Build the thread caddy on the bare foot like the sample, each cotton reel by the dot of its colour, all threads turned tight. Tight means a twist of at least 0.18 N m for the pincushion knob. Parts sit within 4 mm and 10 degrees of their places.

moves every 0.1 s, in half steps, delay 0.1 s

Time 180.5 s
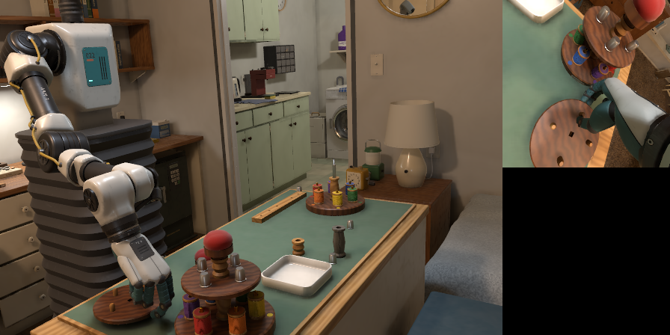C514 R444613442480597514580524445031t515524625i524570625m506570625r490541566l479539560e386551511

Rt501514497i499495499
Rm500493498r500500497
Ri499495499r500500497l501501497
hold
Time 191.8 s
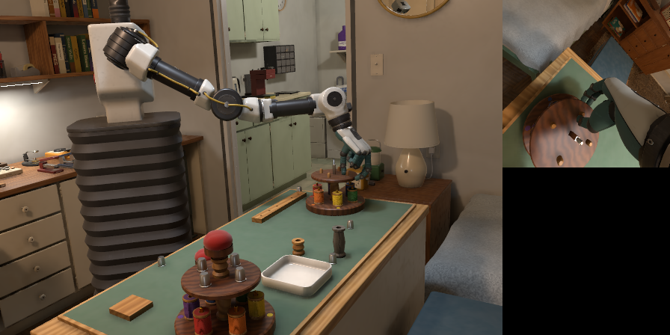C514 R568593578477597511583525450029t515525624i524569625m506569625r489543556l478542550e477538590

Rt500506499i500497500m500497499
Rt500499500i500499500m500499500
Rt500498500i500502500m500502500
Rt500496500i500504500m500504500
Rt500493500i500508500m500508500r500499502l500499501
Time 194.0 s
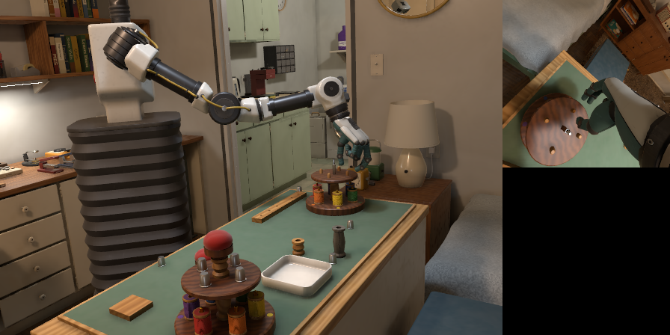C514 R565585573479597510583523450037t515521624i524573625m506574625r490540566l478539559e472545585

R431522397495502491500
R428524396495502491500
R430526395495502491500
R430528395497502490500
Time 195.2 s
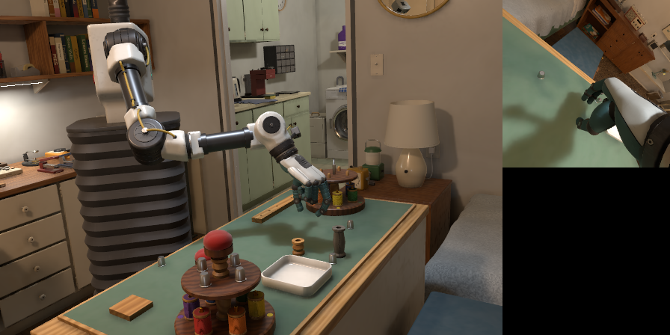C514 R527599514497600502583503445038t515520624i524573625m506574625r490540566l478539559e424549529

R462522442
R474520462497500497500
R486514481
hold
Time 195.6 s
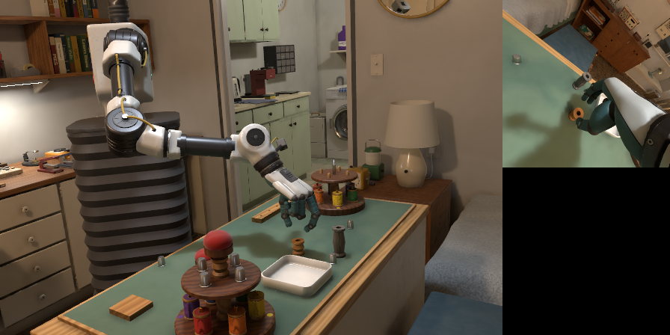C514 R520603504500600500583500444038t515520624i524573625m506574625r490540566l478539559e418544524

hold
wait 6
R499504498
hold
hold
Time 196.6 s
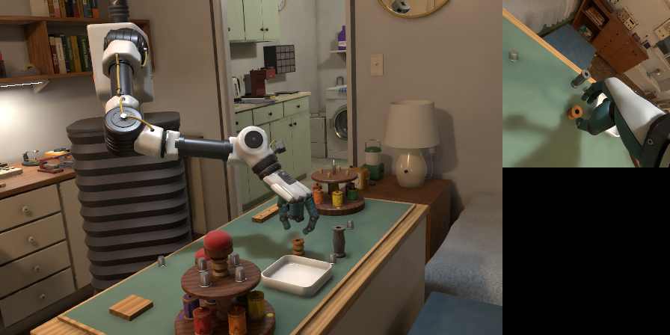C514 R520603503500600500583500444038t515520624i524573625m506574625r490540566l478539559e419545524

hold
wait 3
R498516499502502499500
R498530499
R498542499
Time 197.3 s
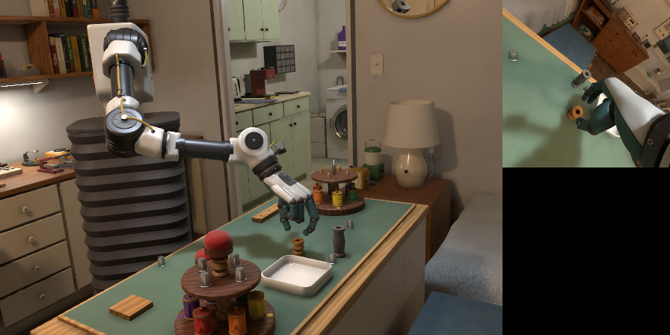C514 R520606504500600501583500444038t515520624i524573625m506574625r490540566l478539559e419546526

R499542496t500504500i500496500m500496500
R497536497
R498528499t500504500i500495500m500496500
Rt500504500i500495500m500496500
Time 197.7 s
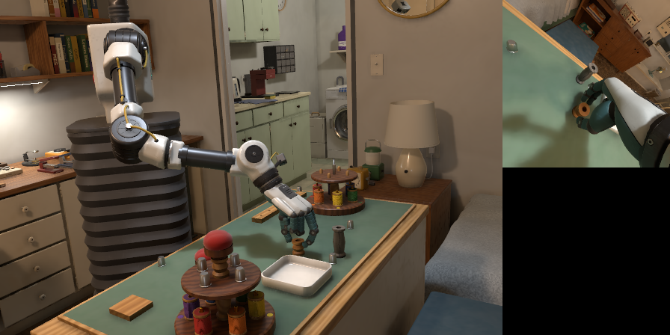C514 R520612504500600501583500444030t515524624i524569625m506570625r490540566l478539559e420551530

Rt500504500m500496500
Rt500504500i500495500m500496500
Rt500504500i500495500m500496500
Rt500499500i500495500m500501500
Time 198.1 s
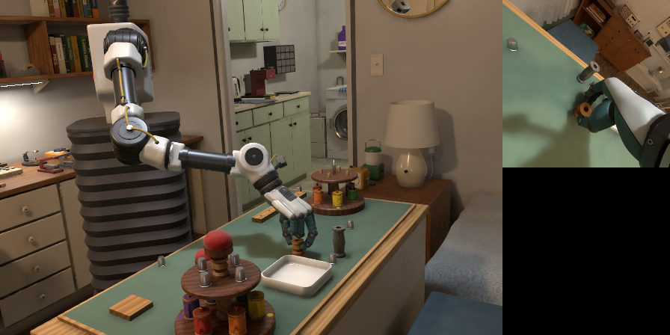C514 R520613504500600500583500444024t515526625i524564626m506566625r490540566l478539559e420551530

Rt500504499i500499499m500499499
Rt501509498i499498499m500497499r500500498l500501498
R499498496t501510498r500500497l501500497
R499486496t500506498l501501497
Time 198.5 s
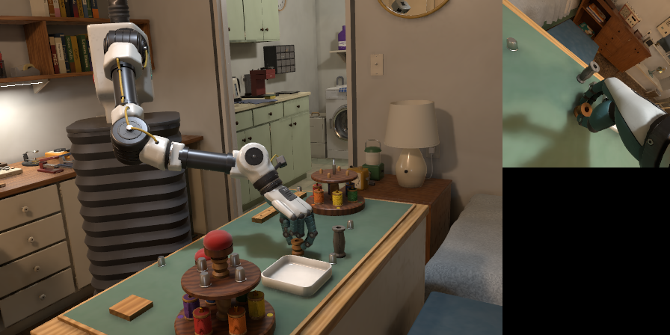C514 R520612504500600500583500444022t516528624i523564625m506567625r490541564l478539558e420551530

R502470501500504500500t500506498r500500497l501501497
R507458510500510500500i500497499m500496498r500500497
R515442525500516500500t500507499i500496499m500495498l500500498
R525426536500524500500r500500497l500500498
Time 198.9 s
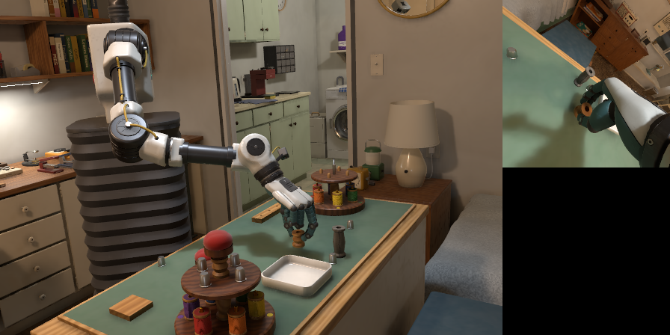C514 R522604506500600500579500439021t516528624i524563625m506566625r490540561l479540555e421549528

R534410546500532500500
R538404552500536500500t500509498r500501497l500501498
R538404552501536502500t500510497m500494498l500501498
R535410548501534502500t500511497i499496499
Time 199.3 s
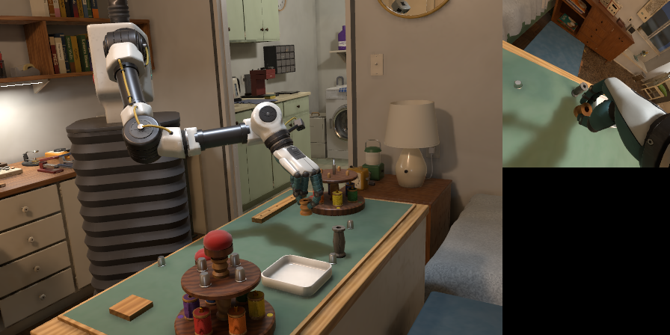C514 R529586515500600500564500423021t515528624i524563625m506566625r490541558l479541552e432552535

R531422543501530502500r499501499
R525438536500526500500r499501499l500501499
R518458526500520500500
R511476516500514500500
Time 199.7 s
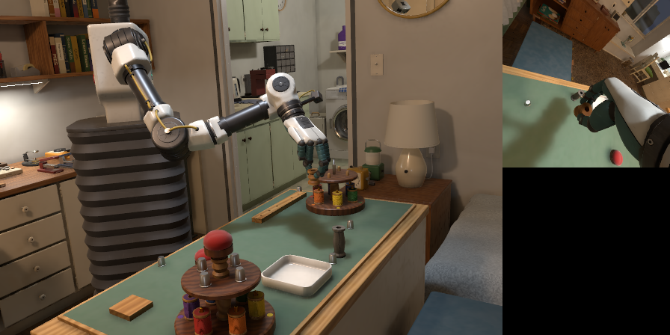C514 R535573523500600500549500413021t515529624i524563625m506566625r490542557l478542551e445554547

R504490507
hold
hold
hold
hold
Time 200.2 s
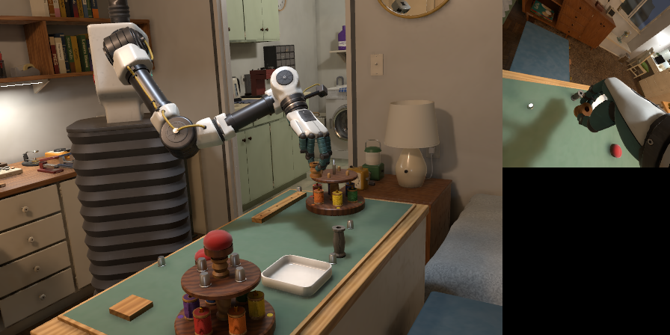C514 R536571525500600500546500411021t515529624i524563625m506566625r490542556l478542551e448554550

hold
R498504494
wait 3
B500501501
B502508511
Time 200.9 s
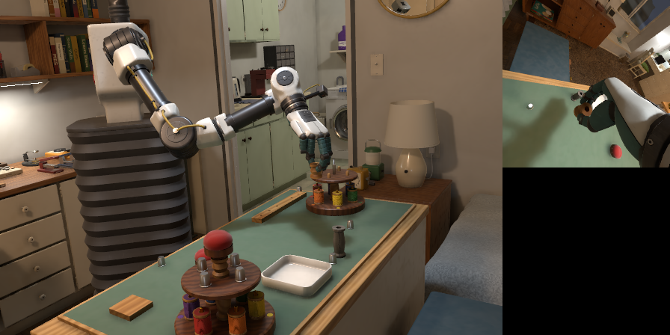C514 R536572524500600500546500411021t515529624i524563625m506566625r490542556l478542551e448554549

B506520528
B509534546
B512544557
B513547560
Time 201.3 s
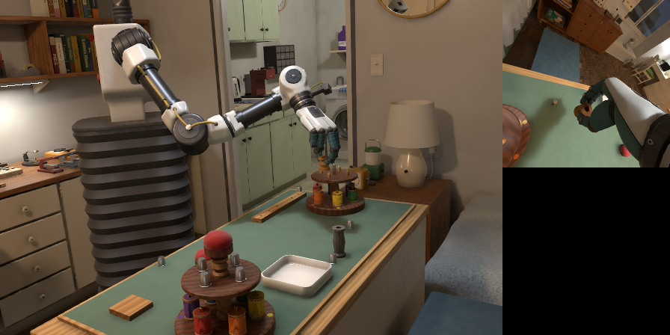C514 R548571554500600500556500417021t515529624i524563625m506566625r490542556l478542551e457554567

B512542555
B509531542
R492504481 B505516523
hold
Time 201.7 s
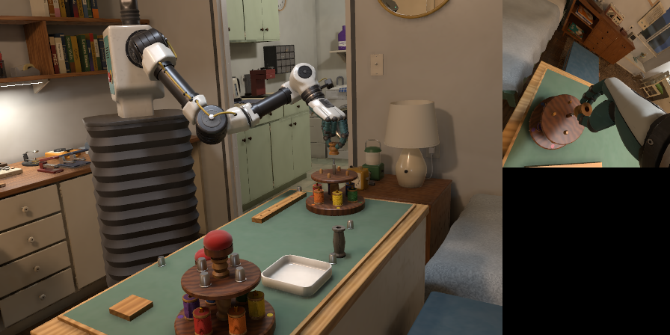C514 R557571587500600499566500425021t515529624i524563625m506566625r490542556l478542551e465553586

hold
hold
hold
hold
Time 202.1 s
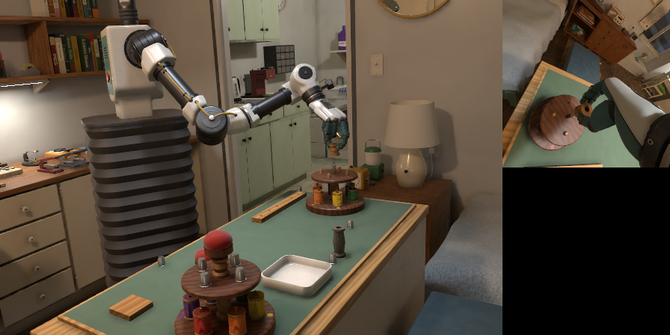C514 R557572584500600500566500425021t515529624i524563625m506566625r490542556l478542551e466554586

hold
hold
hold
hold
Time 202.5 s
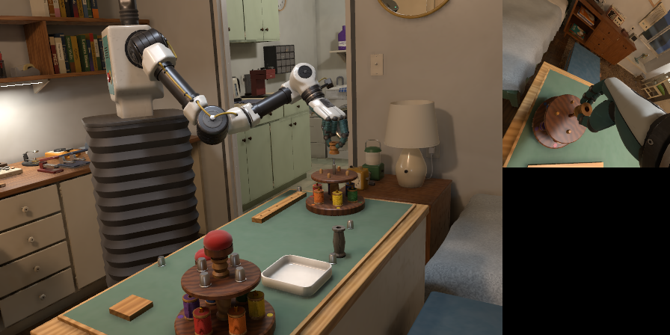C514 R557571586500600500566500425021t515529624i524563625m506566625r490542556l478542551e466554587

hold
R498502498
hold
hold
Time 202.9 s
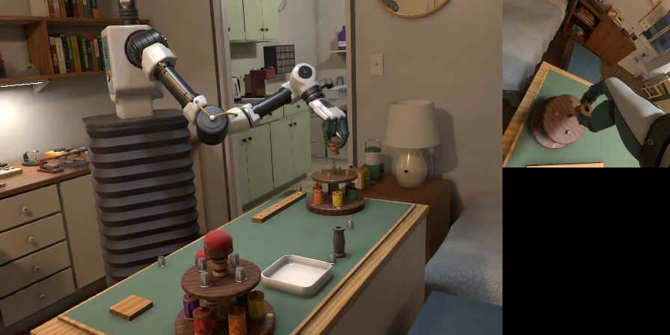C514 R557571586500600500566500425021t515529624i524563625m506566625r490542556l478542551e466554587

hold
hold
hold
hold
R498502494
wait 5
R496506494
R496510494
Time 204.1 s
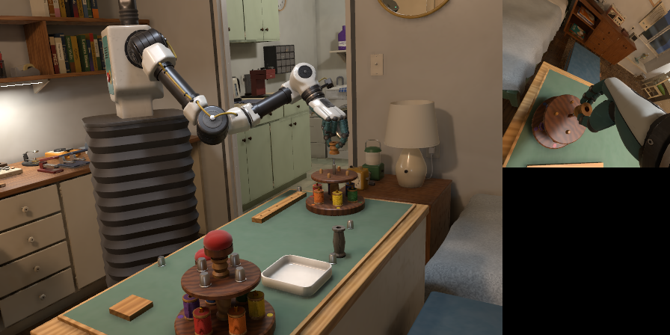C514 R557571586500600500566500425021t515529624i524563625m506566625r490542556l478542551e466554587

R496512494
R496514494
R496514494500500498500
R496516494
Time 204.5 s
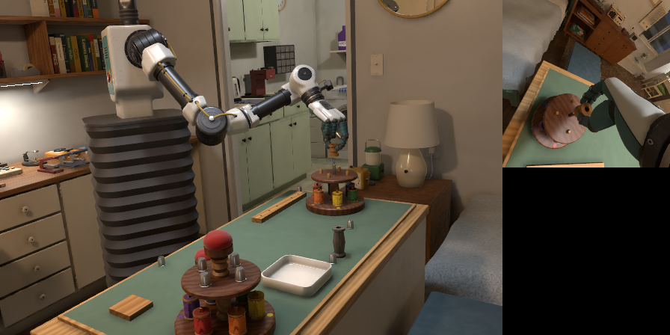C514 R557573585500600500566500425021t515529624i524563625m506566625r490542556l478542551e465554586

R496514496
R496512496t500509498m500493498r500501499
R498510496
R498510494
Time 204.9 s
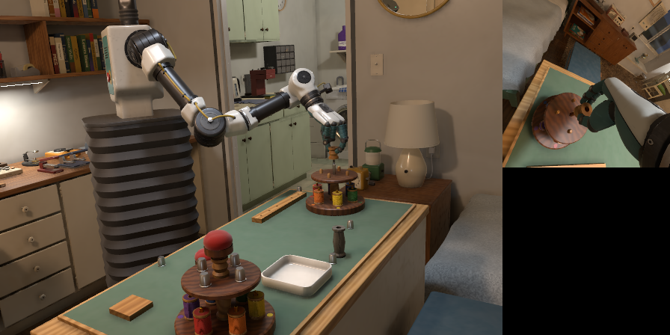C514 R557575585501600500566499425021t515528624i524563625m506566625r490543556l478542551e464555586

R498512494
R498514494
R498516496
R498516496
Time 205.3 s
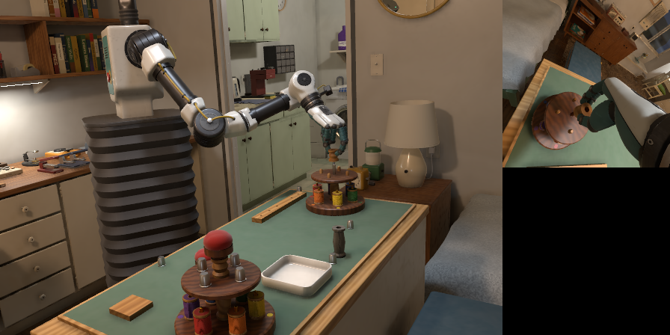C514 R557577585501600500566499425021t515528624i524563625m506566625r490543556l478542551e463556587

R498516496
R498516494
R498516494
R498516494
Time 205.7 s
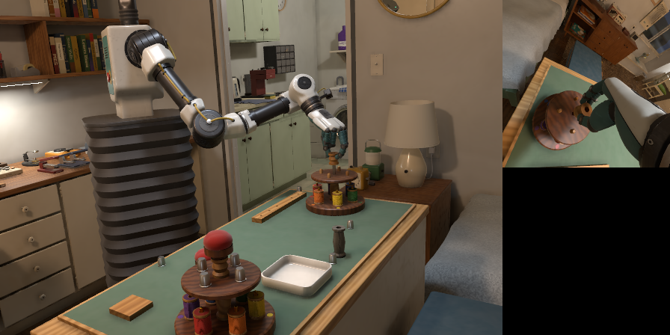C514 R557580585501600500566499425021t515528624i524563625m506566625r490543556l478542551e462556587

R498516496
R498516496
R498516496
R498516496
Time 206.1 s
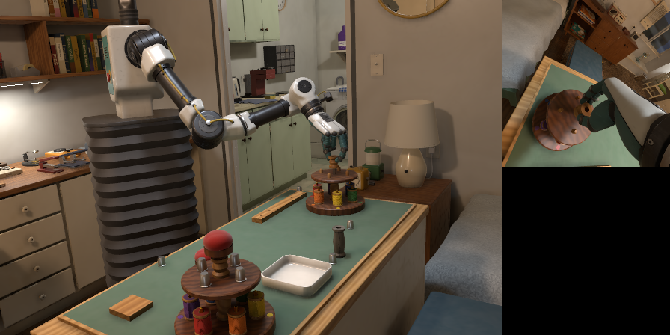C514 R557582585501600500566499425021t515528624i524563625m506566625r490543556l478542551e462557588

R498516496
R498516496
R498516496
R498516496
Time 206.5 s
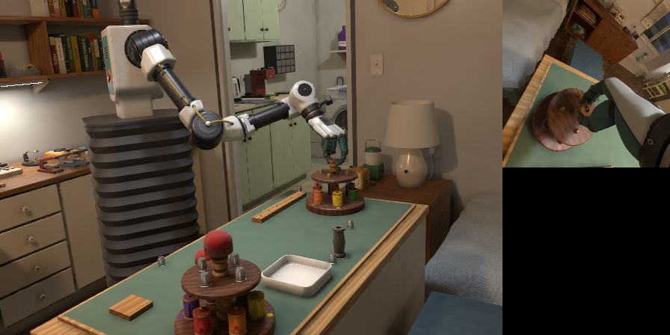C514 R557585585501600500566499425021t515528624i524563625m506566625r490543556l478542551e461558588

R498516496
R498516496
R498512496
hold
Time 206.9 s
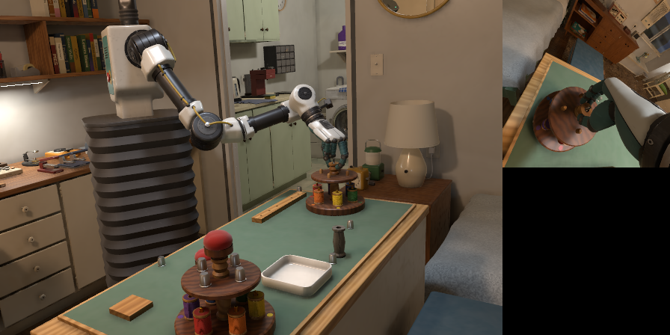C514 R557587585501600500566499425021t515528624i524563625m506566625r490543556l478542551e461558589

hold
Rt500505499i500498500m500496499
Rt500499500i500499500m500499500
Rt500498500i500502500m500502500
Rt500496500i500504500m500504500
Rt500493500i500510500m500508500r500499502l500499501
Ri500509500r500497503l501498505
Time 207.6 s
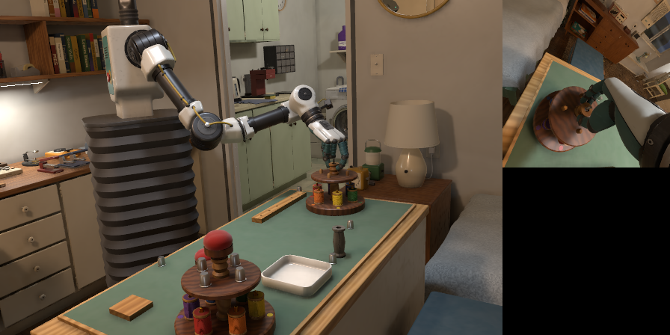C514 R557587585501600500566499425029t515524624i524567625m506570625r490543556l478542551e461558589

Rt500496500m500504500r500498506l500498503
Ri500502500r500499504l501498505
Rm500499500l500499504
Rr500501504l501499504
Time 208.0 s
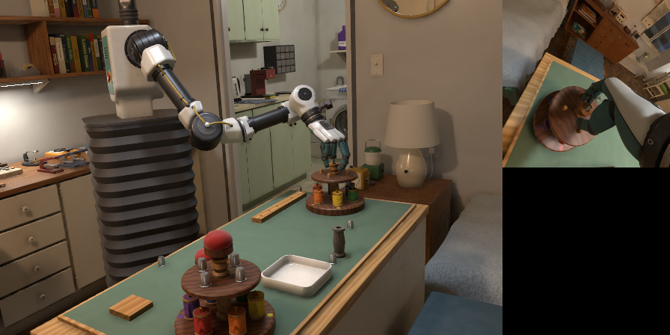C514 R557587585501600500566499425038t515520624i524573625m506574625r490540561l478539557e461558589

hold
Rl501500502
Rr500500502l500500501
R500500494
R500490494r500499501
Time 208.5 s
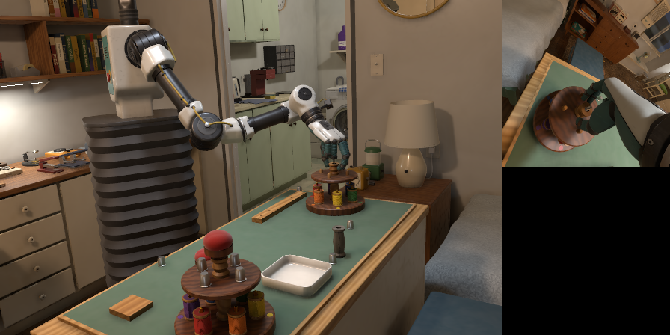C514 R557587585501600500566499425038t515520624i524573625m506573625r490541565l479539560e461558589

R498476496t500505500i500495500m500495500
R498462496
R498454492502502500500
R499458478502504500500t500502500
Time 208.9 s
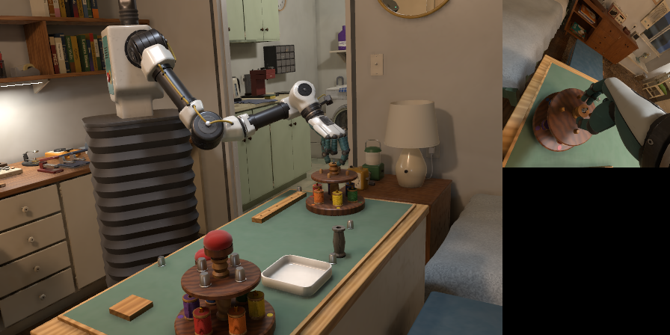C514 R557582585501600500566499425030t515524624i524569625m506569625r490540566l478539560e462556587

R498468460500506500500t500507499i500497499m500497499r500500498l501501498
R499488444500508500500t500501500i500499500m500499500r500500501l501500500
R499506432500510500500t500505499i500497499m500497499r500500499l500500499
R500534416500508502500t500498500i500501500m500501500r500500501l500500501
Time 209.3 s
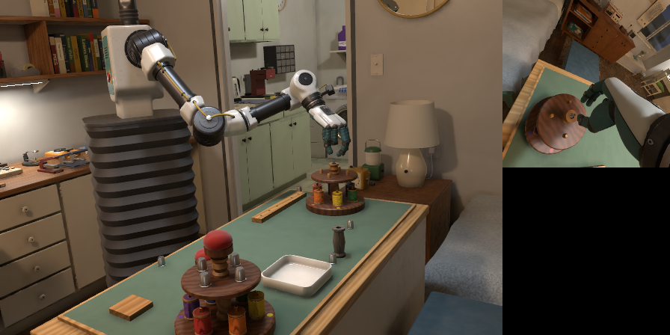C514 R557576578501600500562500422024t515528624i524567625m506567625r490540566l479539559e463552580

R500556404500508500500
R501572398500506500500i500502501
R499576400500506500500t500498501
R502578404500506500500
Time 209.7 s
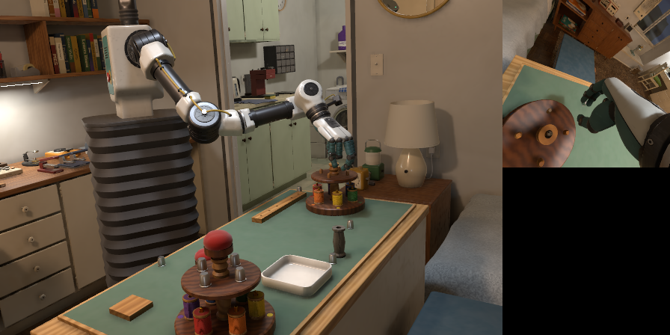C514 R558586560500600500558500419026t515527624i524568625m506567625r490540566l479539559e461549573

R500578408
R500574418500504500500
R501564430
R502550450500502498500
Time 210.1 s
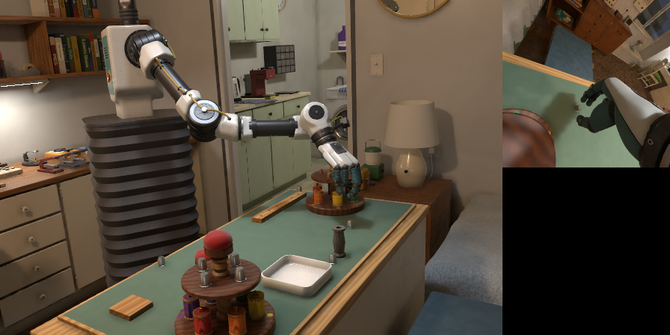C514 R558600543500600501556501417027t515525625i524568626m506568625r490540566l479539559e464548575

R503536470
R501522486
R500510494
hold
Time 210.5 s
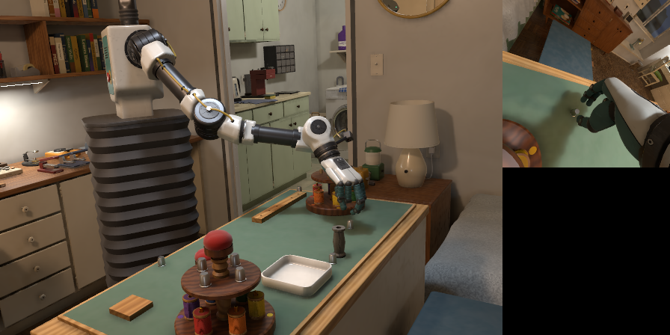C514 R558606538500600501555500417027t515525625i524568626m506568625r490540566l479539559e466547577

hold
hold
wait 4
R502504500
hold
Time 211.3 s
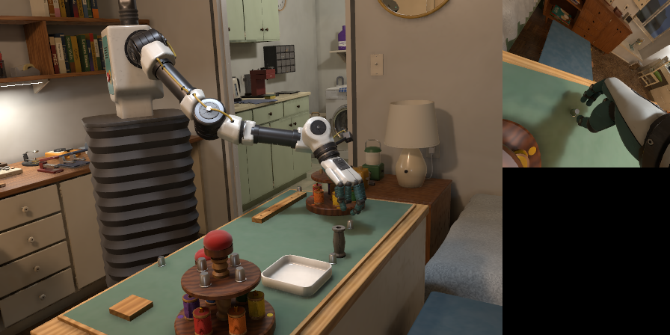C514 R558606538500600500555500417027t515525625i524568626m506568625r490540566l479539559e466547577

hold
hold
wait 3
R500518496
R498532496500502502500
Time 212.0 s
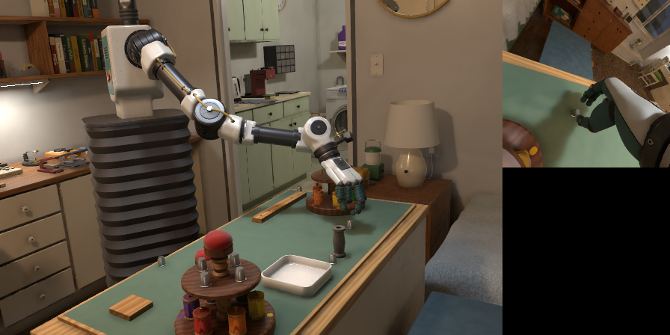C514 R558607538501600500555500417027t515525625i524568626m506568625r490540566l479539559e466547577

R498544498
R500542498t500506500i500494500m500496501
R500538498
R500528496t500506500i500494500m500495500
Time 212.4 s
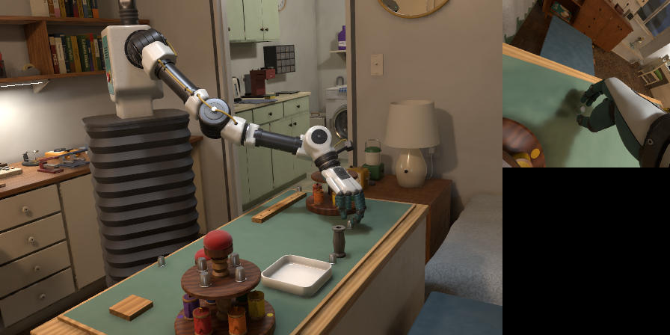C514 R558614538499600500554500416020t515529625i524564626m506565626r490540566l479539559e470548582

R502518498t500506500i500494500m500494500
R500510498t500505500i500494500m500494500
Rt500501500i500493500m500497500
R500504496t500505498i499498499m500499499
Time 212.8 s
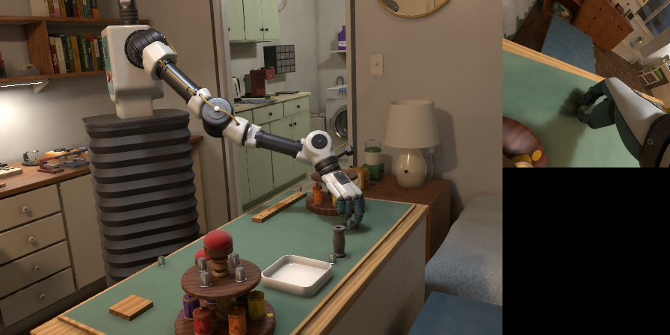C514 R558616539500600500555500416013t515532625i524559626m506561626r490540566l479539559e470548583

Rt501508497i499498498m500498498r500500497l500500497
hold
Rt501509498i499495499m500495499r500500497
Ri499494499r500500497l501501498
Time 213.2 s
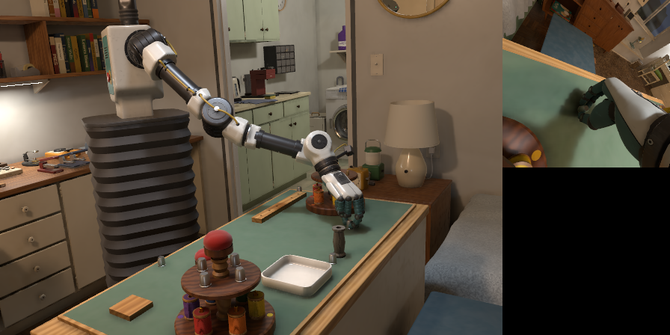C514 R558616539500600500554500416012t515533624i524560626m507561626r490540563l478539557e471548583

hold
R502504496r500501497l500501498
hold
R502504496
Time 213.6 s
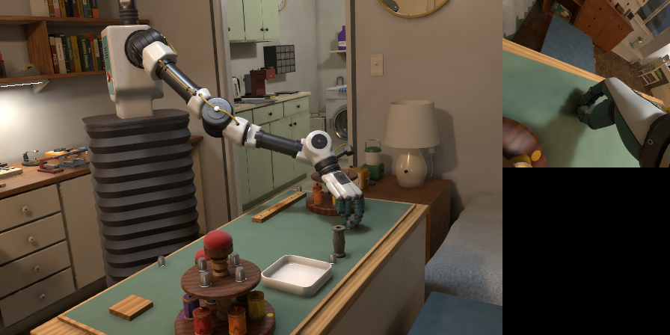C514 R558616538500600500554500416012t515532625i524559626m507560626r490541560l478541555e471547584

hold
hold
R500494496
R500482498
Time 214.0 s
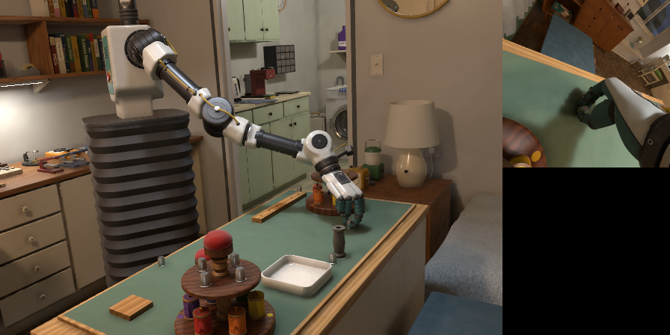C514 R558615538500600500554500416012t515532625i524559626m507560626r490541560l478541554e471547583

R498466508500498500500
R495456524
R492442544500496500500
R487430559500496500500
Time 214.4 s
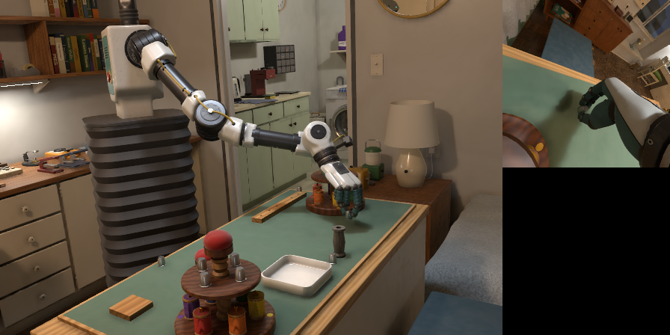C514 R558606543500600500555500417012t515532625i524559626m507560626r490541560l478541554e464549577

R485422569502494500500
R483420573502494500500
R483422575502494500500
R483426573500494502500
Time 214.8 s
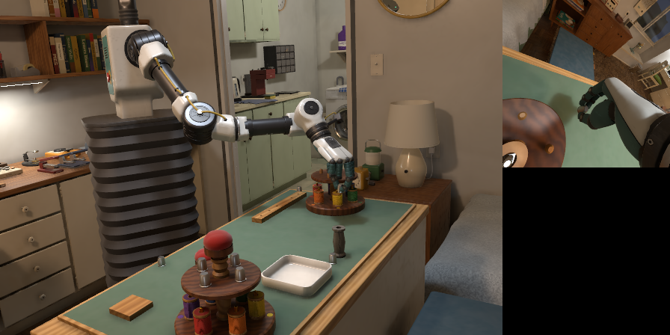C514 R555591558500600500559500419012t515532625i524559626m507560626r490541560l478541554e458549571

R485438569500494502500
R487452563502492500500
R488476551502492500500
R488496539502492500500
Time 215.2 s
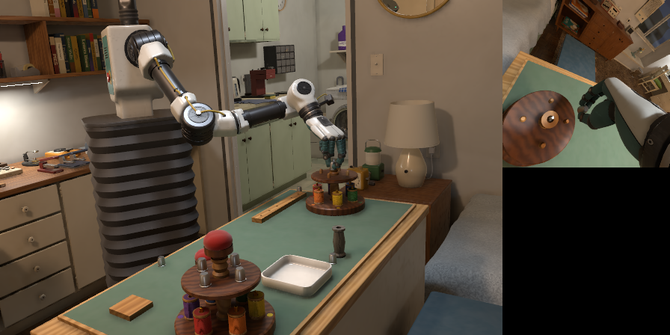C514 R552581571500600500562500422012t515532625i524559626m507560626r490541560l478541554e457550572

R491514526502492500500
R493520518
hold
R498508500
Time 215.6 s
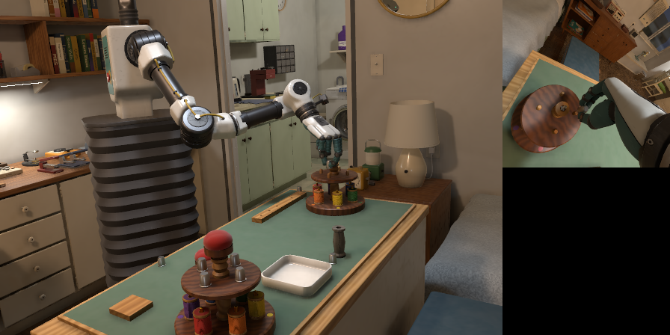C514 R551583576500600500565500424012t515532625i524559626m507560626r490541560l478541554e456553574

hold
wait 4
Ri499496499m499495498r500501499l501500499
hold
R494502494
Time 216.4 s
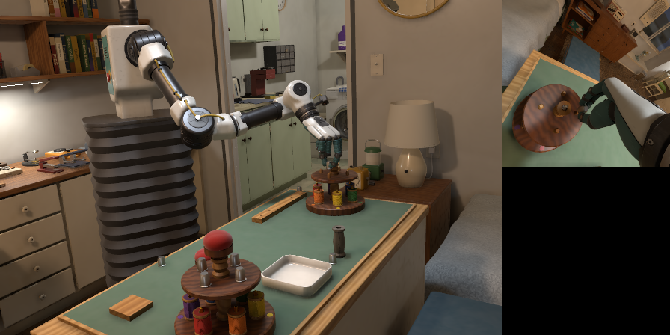C514 R551583576500600500565500424012t515532625i524559626m506560626r490541559l479541554e456553574

hold
hold
hold
hold
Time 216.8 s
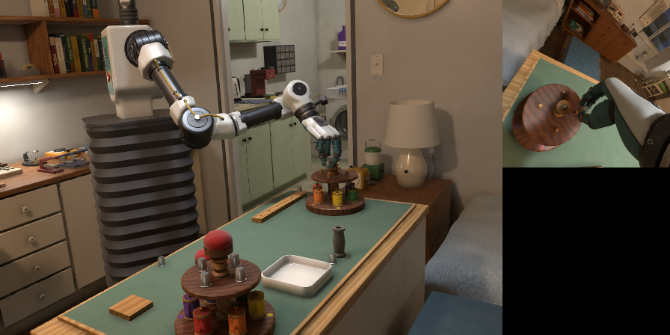C514 R551583575500600500565500424012t515533625i524559626m506560626r490542559l479541553e456553574

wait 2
R498516496500498500500
R498528498
R496532498
R498526496498500500500
R498524494
